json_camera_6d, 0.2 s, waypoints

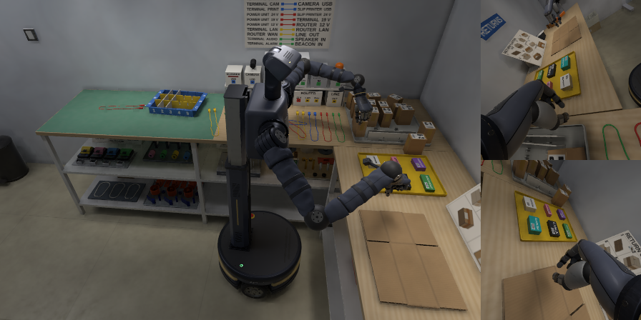R 620 132 1308, 8 77 64, 74 -47 47, 4, tips 16 33 125, 16 60 126, 6 44 74, -10 40 66, -21 39 60. L 654 -211 1739, 4 81 58, -23 -56 80, 3, tips 15 -33 125, 16 -60 125, 7 -43 74, -10 -41 66, -21 -39 60. Base. Camera 1091, -3 -78 -62
{"right": {"position": [0.620, 0.132, 1.308], "rotation": [-0.665, -0.433, 0.608, 0.742, -0.474, 0.474], "gripper": 0.004, "thumb": [0.016, 0.033, 0.125], "index": [0.016, 0.060, 0.126], "middle": [0.006, 0.044, 0.074], "ring": [-0.010, 0.040, 0.066], "little": [-0.021, 0.039, 0.060]}, "left": {"position": [0.654, -0.211, 1.739], "rotation": [-0.972, 0.167, -0.163, -0.230, -0.560, 0.796], "gripper": 0.003, "thumb": [0.015, -0.033, 0.125], "index": [0.016, -0.060, 0.125], "middle": [0.007, -0.043, 0.074], "ring": [-0.010, -0.041, 0.066], "little": [-0.021, -0.039, 0.060]}, "base": [0.000, 0.000, 0.000]}

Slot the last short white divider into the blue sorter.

{"right": {"position": [0.620, 0.134, 1.307], "rotation": [-0.665, -0.434, 0.607, 0.742, -0.475, 0.473], "gripper": 0.004, "thumb": [0.016, 0.033, 0.125], "index": [0.016, 0.061, 0.126], "middle": [0.006, 0.044, 0.074], "ring": [-0.010, 0.040, 0.066], "little": [-0.021, 0.039, 0.060]}, "left": {"position": [0.655, -0.210, 1.738], "rotation": [-0.973, 0.166, -0.163, -0.229, -0.562, 0.795], "gripper": 0.004, "thumb": [0.015, -0.033, 0.125], "index": [0.015, -0.059, 0.125], "middle": [0.007, -0.043, 0.074], "ring": [-0.010, -0.041, 0.066], "little": [-0.021, -0.039, 0.060]}, "base": [0.000, 0.000, -0.031]}
